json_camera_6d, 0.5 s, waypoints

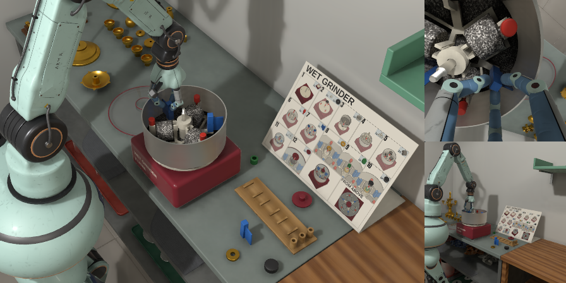R -122 -110 1683, -3 66 75, -61 -61 51, 20, tips 0 -17 146, 16 9 147, -16 9 147. Base. Camera 1365, 0 -69 -73
{"arm": {"position": [-0.122, -0.110, 1.683], "rotation": [-0.796, 0.441, -0.415, -0.605, -0.608, 0.514], "gripper": 0.020, "thumb": [0.000, -0.017, 0.146], "index": [0.016, 0.009, 0.147], "middle": [-0.016, 0.009, 0.147]}, "base": [0.000, 0.000, 0.000]}

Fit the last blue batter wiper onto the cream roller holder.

{"arm": {"position": [-0.104, -0.131, 1.621], "rotation": [-0.887, 0.330, -0.324, -0.462, -0.671, 0.580], "gripper": 0.023, "thumb": [0.000, -0.019, 0.147], "index": [0.016, 0.010, 0.147], "middle": [-0.017, 0.009, 0.147]}, "base": [0.000, 0.000, 0.000]}
